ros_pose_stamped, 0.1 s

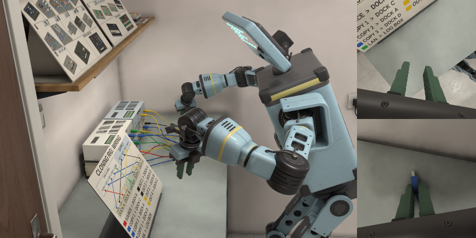R 561 -624 16, 21 -45 -87, -90 -43 0, 9. L 437 408 223, 19 -22 -96, -75 -66 0, 26. Base. Camera 279 1609 900, 13 -92 -37, -99 -12 -5
right_pose: {position: {x: 0.5612, y: -0.6241, z: 0.0157}, orientation: {x: 0.816, y: -0.517, z: 0.218, w: 0.139}}
right_gripper: {position: 0.0089}
left_pose: {position: {x: 0.4365, y: 0.4076, z: 0.2226}, orientation: {x: 0.902, y: -0.407, z: 0.132, w: 0.060}}
left_gripper: {position: 0.0258}
base: {forward: 0.0000, left: 0.0000, turn_left: 0.000}

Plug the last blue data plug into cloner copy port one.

right_pose: {position: {x: 0.5608, y: -0.6127, z: 0.0361}, orientation: {x: 0.833, y: -0.494, z: 0.207, w: 0.137}}
right_gripper: {position: 0.0074}
left_pose: {position: {x: 0.4369, y: 0.4074, z: 0.2225}, orientation: {x: 0.902, y: -0.407, z: 0.132, w: 0.060}}
base: {forward: 0.0001, left: 0.0000, turn_left: 0.000}
